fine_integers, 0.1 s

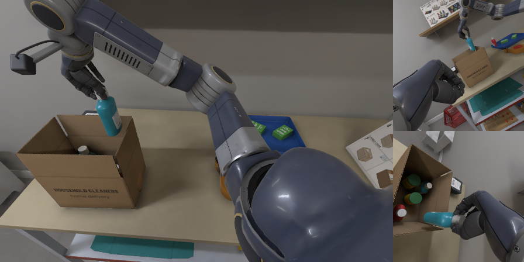R 584 -182 383, -1 -35 -94, 96 27 -12, 20, tips 15 30 124, 21 62 125, 4 68 126, -13 60 122, -27 62 109. L 398 344 351, 9 -50 -86, -51 72 -47, 0, tips 15 -41 123, 21 -51 125, 5 -50 125, -13 -51 122, -28 -53 109. Base. Head -45 41. Camera 94 -57 630, 53 -54 -65, -71 -70 0
58435,-18231,38282,17318,23323,-4395,2022,1524,2994,12405,2141,6229,12502,436,6802,12565,-1290,5990,12189,-2711,6156,10929,39759,34403,35146,8196,-28646,8049,0,1464,-4113,12334,2097,-5112,12539,451,-4952,12463,-1260,-5094,12191,-2792,-5256,10899,0,0,0,-7910,7111

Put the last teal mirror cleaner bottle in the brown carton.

58747,-16929,32436,17521,23281,-4820,504,1530,4317,11995,2047,5832,12390,486,5817,12175,-1289,5970,12185,-2717,6149,10931,39718,34294,35216,8191,-28665,8036,0,1481,-4349,12299,2115,-4822,12432,464,-4845,12434,-1261,-5129,12190,-2788,-5297,10900,12,1,3,-7893,7114
